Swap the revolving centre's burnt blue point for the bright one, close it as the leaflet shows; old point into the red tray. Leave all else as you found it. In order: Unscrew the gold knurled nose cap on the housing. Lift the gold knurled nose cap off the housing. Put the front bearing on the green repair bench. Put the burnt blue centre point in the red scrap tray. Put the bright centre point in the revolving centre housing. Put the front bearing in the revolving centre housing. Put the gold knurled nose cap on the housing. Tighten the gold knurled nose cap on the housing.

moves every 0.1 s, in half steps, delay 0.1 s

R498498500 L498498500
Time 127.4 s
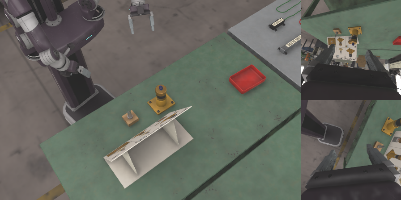C556 R407774475529591530593481468094e361671493 L482764530511575434598504521094e429670577

B502503499
B508509498
B516518496
B523528495
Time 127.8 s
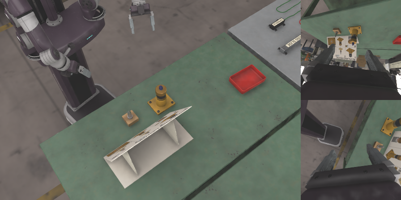C556 R408774475529591530593481468094e363671493 L483763530511575434598504521094e431670577

B530537493
B536543491
B540547490
B542550489
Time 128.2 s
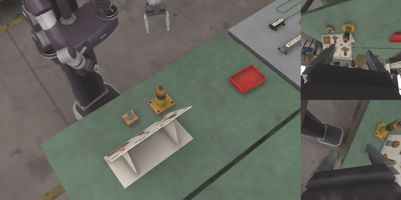C556 R428774476530591529592481466094e380671496 L504764530509575434598504519094e450670578

B543552489
B544552489
B542549490
B537544491
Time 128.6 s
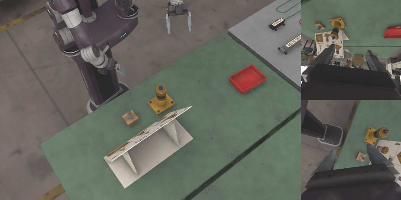C556 R453774477530591528591481463094e405671498 L531764528507575434599504515094e478670578

B532538492
B525530494
B518522495
B510513497
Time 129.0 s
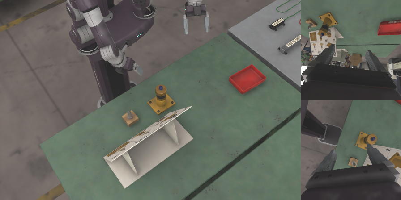C556 R472774477531591528590481461094e425671499 L550764526505575434599505513094e499670578

hold
hold
hold
hold
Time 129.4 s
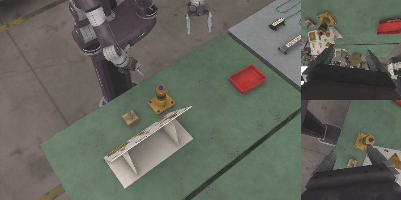C556 R473774477531591527590481460094e429671499 L552763526506575434599504513094e503670578

hold
R502500501
hold
hold
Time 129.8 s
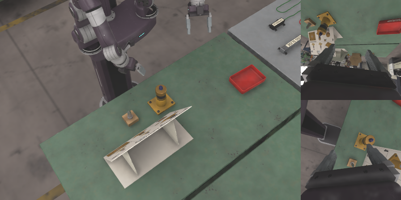C556 R474775477531591527590481460094e429671499 L552764526505575434599504513094e504670578

hold
hold
L500500498499496504500
L502500493497486511500
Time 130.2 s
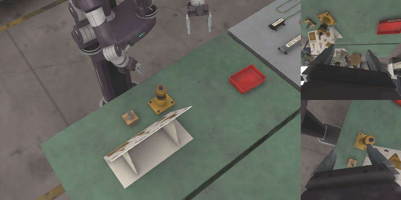C556 R473774477531591527590481460094e429671499 L552764526505575434599504513094e504670578

L503502489495476522500
L504504483493466531500
L505506478491456539500
Re500498500 L506508474490448548500e512514491
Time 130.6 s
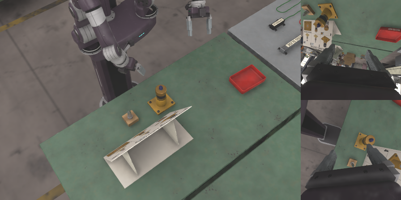C556 R473774477531591527590481460094e429671499 L553765523506573432592522532094e506670576

L507510469487440555500e515516488
L506512467487434563500e519516487
Re499500502 L506514466485428570500e521518484
Re500498500 L505518464484424576500e518522483
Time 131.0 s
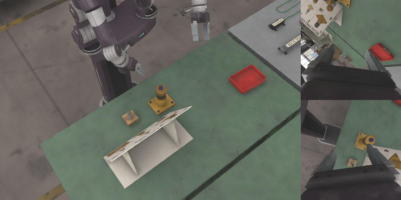C556 R473775477531591527590481460094e429671499 L555767516506570429553558562094e509673574

L505522464485422578500e522522480
Re500498500 L503524464485422580500e518524481
L501524465484422583500e518524481
Re500498500 L500524467484422583500e514526482
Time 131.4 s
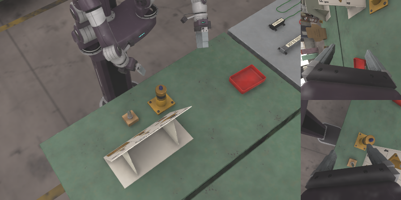C556 R473774477531591527590481460094e429671499 L556773508508567426475573564094e513678570

L499526471485426578500e514524482
Re500498500 L497526474486430574500e510526483
Re500498500 L496526476487436569500e506526484
L495524481489444563500e507522486
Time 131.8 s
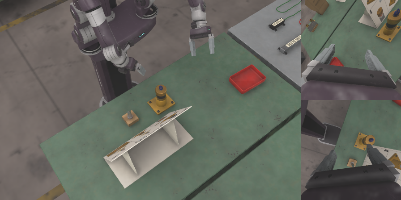C556 R473774477531591527590481460094e429671499 L556779502510565425415545527094e516683566

Re500500500 L494522485492450556500e505520486
L495518487491458546500e503516489
Re500498500 L496512491492468535500e500514494
L495510495496478526500
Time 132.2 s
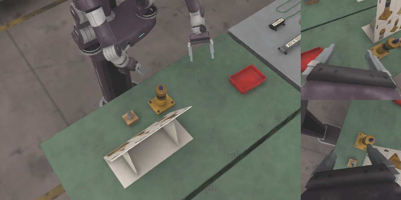C556 R473775477531591528590481460094e429671499 L556783498511564424401509493094e518687563

L497504497497488513500
L498500500499494504500
L499498502
hold
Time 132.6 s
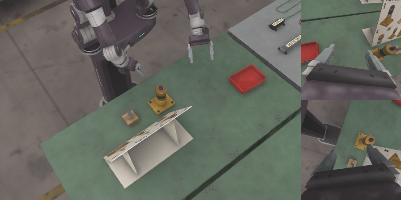C556 R473775477531591528590481460094e429671499 L555784497512564424401500484094e518688562

hold
hold
hold
L497496503
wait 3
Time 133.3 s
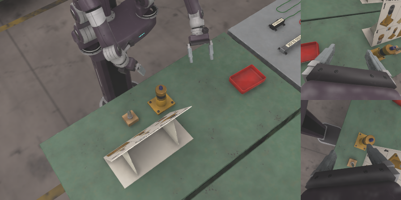C556 R473775477531591528590481460094e429671499 L555784498512564424401500485094e517688562

hold
R500500500500504502500
R504502499502510508500
R507506496505516511500
R511508493506522515500
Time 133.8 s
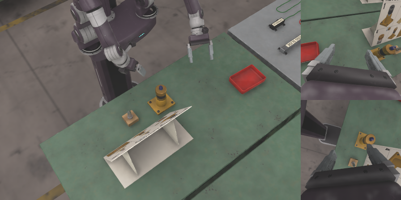C556 R474775476529592527589485456094e430671499 L555784498512564424401500485094e517688562

R515512492507530519500
R520514489506536523500
R524516488504542526500
R528518489501548527500
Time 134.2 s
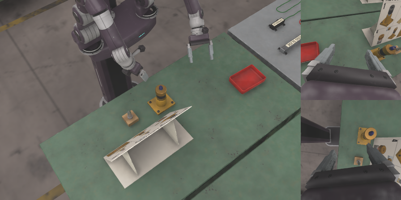C556 R478778474521594526577500437094e434673496 L555784498512564424401500485094e517688562

R534520487499552527500
R536522489497554528500e541524490
R538524488494556526500
R541524490491558523500
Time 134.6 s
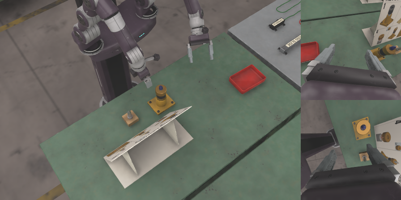C556 R485783471510598520547513413094e443677493 L555784498512565425401500485094e517688562

R543522491490558517500
R542522494489556513500
R540520496486552512500
R538518496486548510500
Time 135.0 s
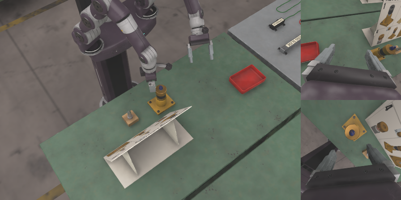C556 R494788469503599511507510401094e452682493 L555784498512564425401500485094e517688562

R535516499489542505500
R529512501490536502500
R523508500492528502500
R515506500494518501500
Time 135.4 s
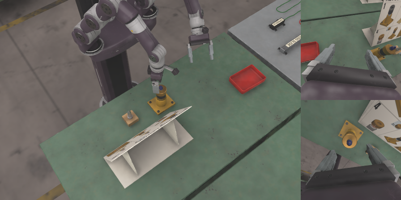C556 R502791469500600502478502403094e458685494 L555784498512564424401500485094e517688562

R509504502496510499500
hold
hold
hold
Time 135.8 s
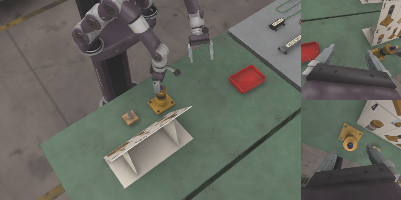C556 R504792469500600500471500404094e460687494 L555784498512564424401500485094e517688562

hold
hold
R496496501
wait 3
R498498500500500500478
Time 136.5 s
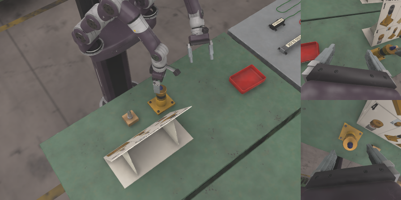C556 R503792469500600500471500404094e460686494 L555784498512564424401500485094e517688562

hold
hold
hold
hold
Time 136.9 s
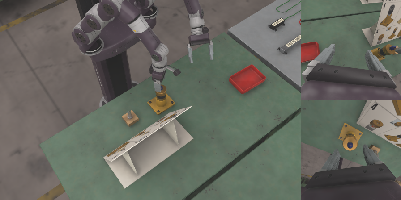C556 R503792469500600500471500404072e460686494 L555784498512564424401500485094e517688562

hold
R499514502
R500532502
R500546502
R500550502
R500548502
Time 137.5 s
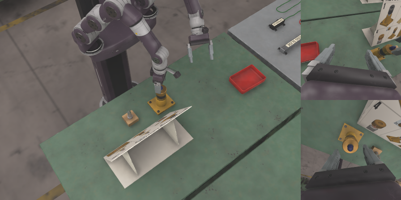C556 R504798469500600500471500404072e463689493 L555784498512564424401500485094e517688562

R500542502
R499538502
R499532502
R498518500
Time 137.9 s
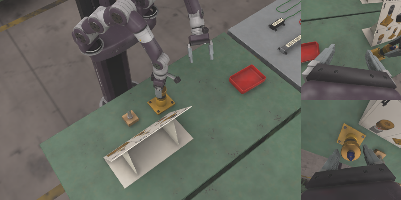C556 R504807470499600500471500404072e467695490 L555784498512564424401500485094e517688562

R496506501
hold
R498498500500500498460
R498498500500500498460
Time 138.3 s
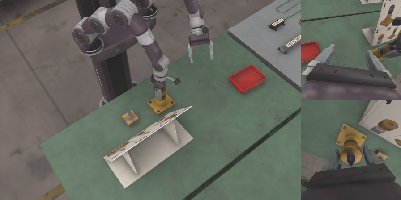C556 R504810470500600500471500404072e469696490 L555784498512564424401500485094e517688562

R498498500500500500460
R498498500500500500490
R498498500500500500490
R498498500500500500490
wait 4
R498498500500454500500
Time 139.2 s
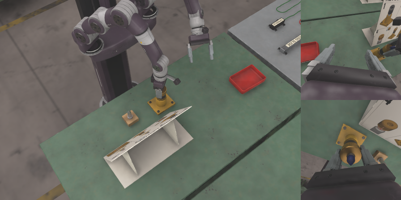C556 R504810470500600500472500404058e468696490 L555784498512564424401500485094e517688562

R498498500500408500500
R498498500500384500500
R498498500500384500500
R498498500500386500500
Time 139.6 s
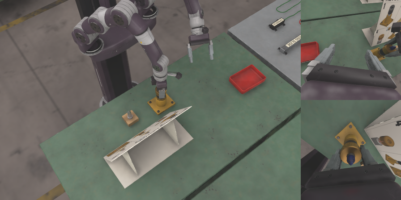C556 R504810470500600500523500403058e468696490 L555784498512564424401500485094e517688562

R499498502500384500500
R499498502500384500500
R499498502500386500500
R498498500500386502500
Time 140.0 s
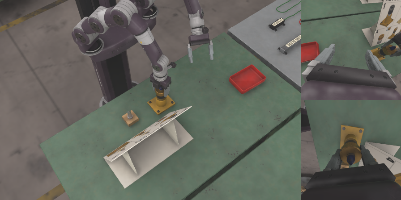C556 R504810470500600500588500452058e468696490 L555784498512564424401500485094e517688562

R498498500500386502500
R498498500500384502500
R498498500500384502500
R498498500500384502500
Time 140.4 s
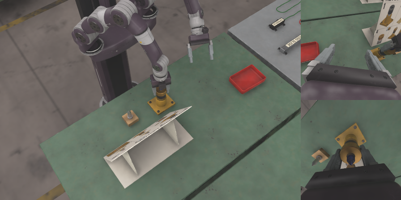C556 R504810470501600500595500532058e468696490 L555784498512564424401500485094e517688562

R498498500500384502500
R498498500500384502500
R498498500500386502500
R498498500500386502500
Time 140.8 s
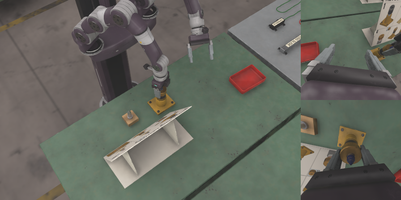C556 R504810470501600500539500592058e468696490 L555784498512564424401500485094e517688562

R498498500500386500500
R498498500500384500500
R498498500500386500500
R498498500500386500500
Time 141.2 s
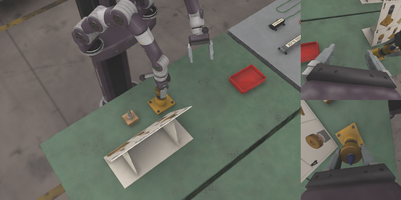C556 R504810470500600500459500591058e468696490 L555784498512564424401500485094e517688562

R498498500500386500500
R498498500500384500500
R498498500500386500500
R498498500500386500500
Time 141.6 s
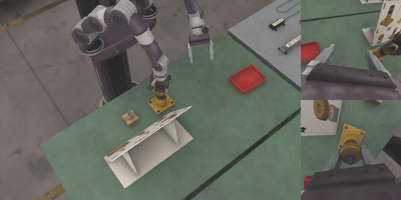C556 R504810470500600500405500531058e468696490 L555784498512564424401500485094e517688562

R498498500500384500500
R498498500500386500500
R498498500500394500500
R498498500500430500500
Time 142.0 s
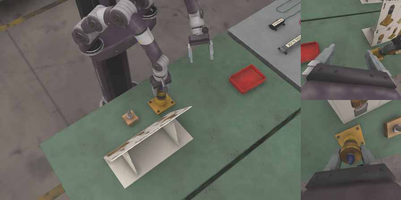C556 R504810470500600500413500450058e468696490 L555784498512564424401500485094e517688562

hold
hold
hold
R498498500500500500510
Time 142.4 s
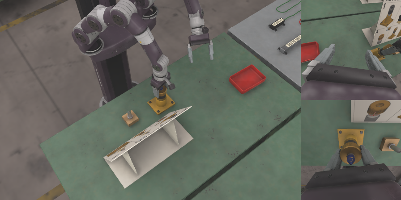C556 R504810470500600500432500426058e468696490 L555784498512564424401500485094e517688562

R498498500500500500508
hold
hold
R497500503500524500500
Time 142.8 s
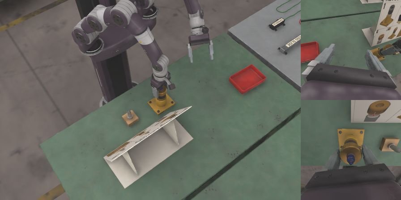C556 R504810470500600500432500426066e468696490 L555784498512564424401500485094e517688562

R497500503500570500500
R498498500500602500500
R498498500500614500500
R498498500500616500500
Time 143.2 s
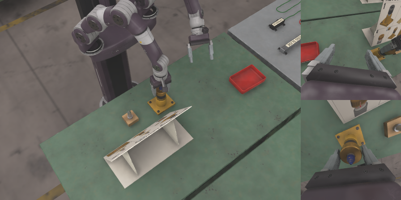C556 R504810470500600500405500470066e468696490 L555784498512564424401500485094e517688562

R498498500498616500500
R498498500498614500500
R496500501500616500500
R496500501500614500500
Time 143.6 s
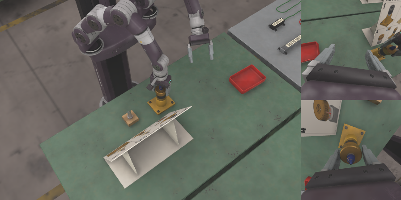C556 R504810470500600499414500551066e468697491 L555784498512564424401500485094e517688562

R498498500500614500500
R498498500500614500500
R498498500500616500500
R498498500500616500500
